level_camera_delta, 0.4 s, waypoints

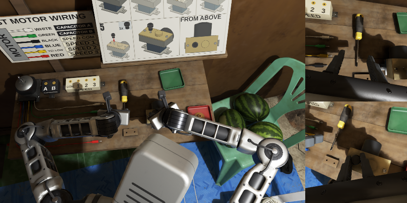R 11 970 391, -35 82 45, 80 1 60, 20. L -136 975 401, 5 82 57, 100 -1 -7, 54. Base. Camera 1860, 0 91 41, 100 0 0

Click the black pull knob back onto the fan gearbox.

R500508500500500500480 B500500500
